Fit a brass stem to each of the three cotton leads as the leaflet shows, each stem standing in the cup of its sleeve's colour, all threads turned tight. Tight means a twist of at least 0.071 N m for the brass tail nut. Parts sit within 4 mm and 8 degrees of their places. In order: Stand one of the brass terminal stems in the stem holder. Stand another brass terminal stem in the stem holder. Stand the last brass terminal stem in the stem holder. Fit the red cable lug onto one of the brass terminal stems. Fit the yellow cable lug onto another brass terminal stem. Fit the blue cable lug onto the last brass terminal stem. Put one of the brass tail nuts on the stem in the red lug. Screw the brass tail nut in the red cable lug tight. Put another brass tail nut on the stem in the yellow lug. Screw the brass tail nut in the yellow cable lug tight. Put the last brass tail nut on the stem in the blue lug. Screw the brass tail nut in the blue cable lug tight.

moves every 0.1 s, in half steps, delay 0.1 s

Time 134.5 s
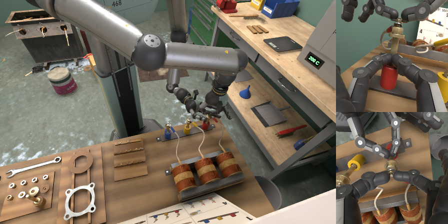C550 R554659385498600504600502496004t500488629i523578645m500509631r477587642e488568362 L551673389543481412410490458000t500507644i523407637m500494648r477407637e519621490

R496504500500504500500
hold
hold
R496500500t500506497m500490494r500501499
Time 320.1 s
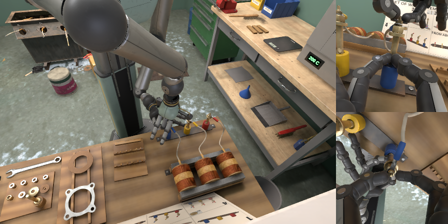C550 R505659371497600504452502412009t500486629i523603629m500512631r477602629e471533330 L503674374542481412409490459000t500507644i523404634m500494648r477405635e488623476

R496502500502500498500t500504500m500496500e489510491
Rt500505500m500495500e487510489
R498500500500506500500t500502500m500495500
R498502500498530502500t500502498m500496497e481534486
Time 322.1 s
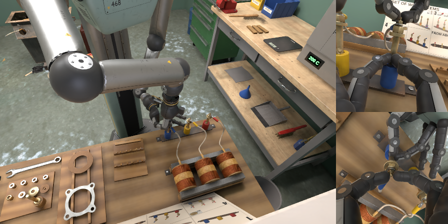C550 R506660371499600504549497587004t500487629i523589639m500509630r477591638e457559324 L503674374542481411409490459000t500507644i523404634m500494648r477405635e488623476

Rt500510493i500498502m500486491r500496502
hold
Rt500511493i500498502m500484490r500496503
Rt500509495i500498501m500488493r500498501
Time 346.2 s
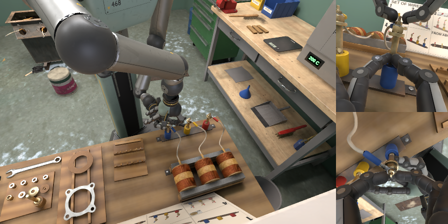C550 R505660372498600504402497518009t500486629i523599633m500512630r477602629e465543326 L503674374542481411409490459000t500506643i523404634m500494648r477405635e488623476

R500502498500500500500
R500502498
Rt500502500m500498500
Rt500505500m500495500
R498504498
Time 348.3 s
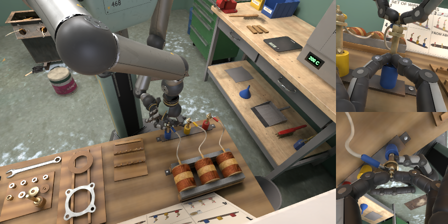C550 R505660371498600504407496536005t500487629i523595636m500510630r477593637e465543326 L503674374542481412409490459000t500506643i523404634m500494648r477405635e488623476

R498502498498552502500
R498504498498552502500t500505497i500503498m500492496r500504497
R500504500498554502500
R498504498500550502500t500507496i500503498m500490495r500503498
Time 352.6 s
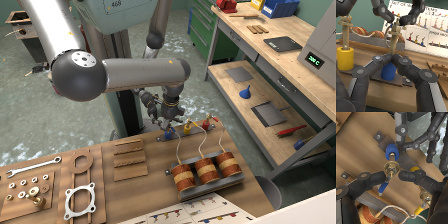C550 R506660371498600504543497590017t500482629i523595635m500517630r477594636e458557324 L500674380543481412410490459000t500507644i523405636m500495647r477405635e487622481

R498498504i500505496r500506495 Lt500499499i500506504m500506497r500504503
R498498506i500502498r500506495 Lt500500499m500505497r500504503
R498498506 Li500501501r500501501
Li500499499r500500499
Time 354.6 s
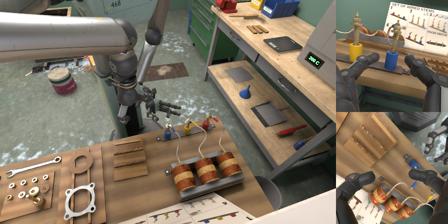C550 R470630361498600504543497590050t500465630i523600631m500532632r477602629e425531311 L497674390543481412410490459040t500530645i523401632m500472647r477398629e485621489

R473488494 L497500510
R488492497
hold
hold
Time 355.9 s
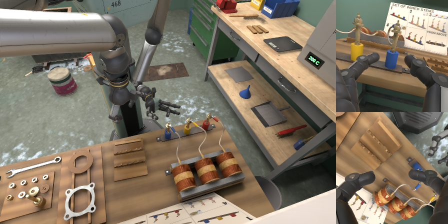C550 R465628359498600504543497590050t500465630i523600631m500532632r477602629e417530310 L497674392543481412410490459040t500530645i523401632m500472647r477398629e484621490

done
